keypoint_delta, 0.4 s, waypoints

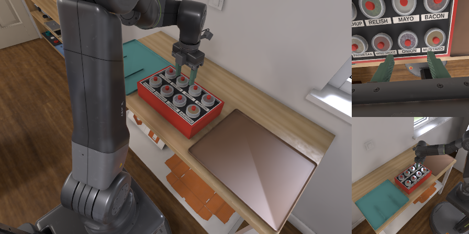R 68 469 589, 0 100 0, 70 0 -72, 60. Base. Camera 689, 5 77 64, 100 -7 0

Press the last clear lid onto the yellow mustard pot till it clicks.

done
